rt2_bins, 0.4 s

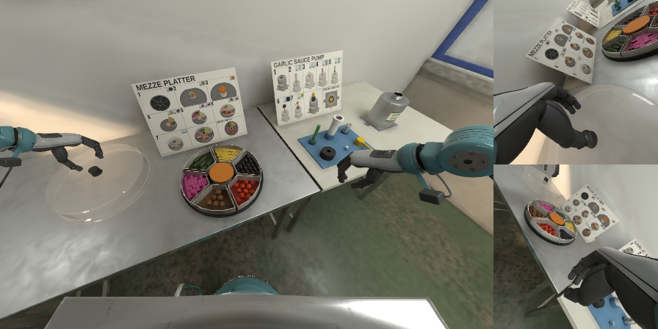R 400 -291 172, 0 0 -100, 73 68 0, 16, tips 15 31 124, 23 62 126, 7 62 125. L 504 538 137, -1 0 -100, -87 48 0, 50, tips 15 -14 125, 24 -79 125, 6 -79 125. Base. Head 0 52. Camera 147 0 567, 62 0 -78, 0 -100 0

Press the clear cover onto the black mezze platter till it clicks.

0 128 128 128 128 128 128 211 128 128 128 128 128 128 128 128 128 131 146 114 128 128 142 123 128 128 128 128 128 128 128 128 128 128 128 128 128 128
